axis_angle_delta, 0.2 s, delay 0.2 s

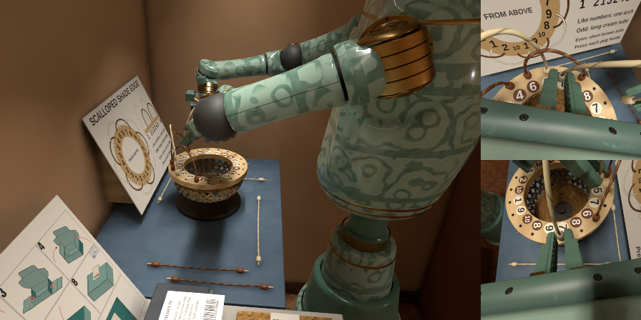R 511 -145 190, -26 66 -71, 93 37 0, 11. L 538 -37 190, 69 -14 -71, -24 -97 -3, 11. Base. Camera 92 882 651, 26 -85 -46, -95 -30 3

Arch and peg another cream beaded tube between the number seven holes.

right position: -0.2 1.0 -1.7; rotation: 0.99 -0.07 -0.10 0.6; gripper: 0.0
left position: 2.3 -0.7 -1.7; rotation: -0.88 -0.48 0.00 1.6; gripper: 0.0
